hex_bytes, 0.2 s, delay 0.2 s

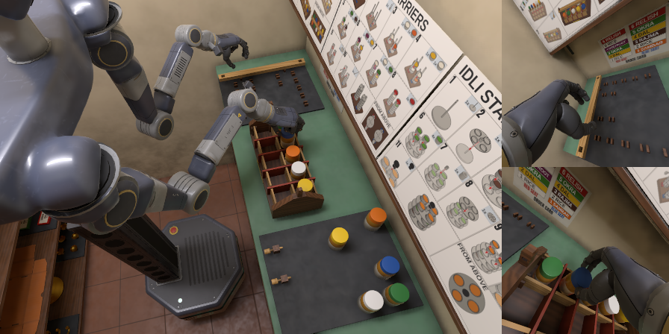R 74 816 646, 14 99 0, 97 -14 21, 40, tips 15 20 124, 24 75 125, 6 75 125, -10 43 56, -22 42 51. L -94 753 945, 25 96 10, -72 25 -65, 45, tips 15 -17 124, 24 -77 125, 6 -77 125, -10 -41 66, -22 -39 59. Base. Camera 944, -5 85 52, 100 6 0

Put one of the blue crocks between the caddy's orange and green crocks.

8047F1862800800800BBA800800800800800800800800800800800800800800800800800800800800800873800800800800800800800800800800800800800800800800800800
